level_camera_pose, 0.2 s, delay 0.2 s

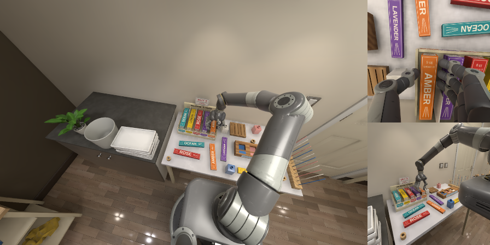R 246 821 588, -5 100 -7, -98 -4 21, 44, tips 0 -35 176, 30 32 178, 0 32 178, -30 33 178. Base. Camera 949, 0 79 61, 100 0 0
R562705397495600493402496521044t500500500i500500500m500500500r500500500 B500500500

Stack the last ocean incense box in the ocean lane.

R561702397495600493402496522049t500496500i500504500m500504500r500504500
